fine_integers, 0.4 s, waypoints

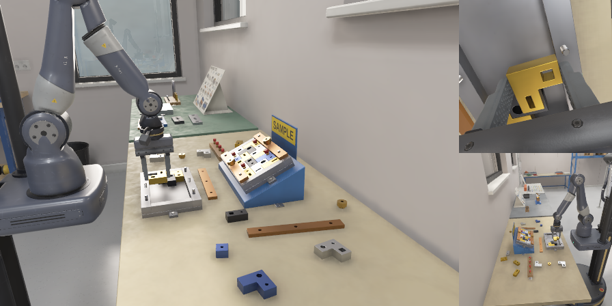R 333 24 63, 1 0 -100, -100 0 -1, 55. Base. Camera 320 -981 457, 22 92 -32, 97 -25 -3
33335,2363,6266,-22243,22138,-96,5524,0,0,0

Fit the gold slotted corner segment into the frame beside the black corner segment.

33321,2247,6212,-22244,22128,-94,4526,2,2,-1
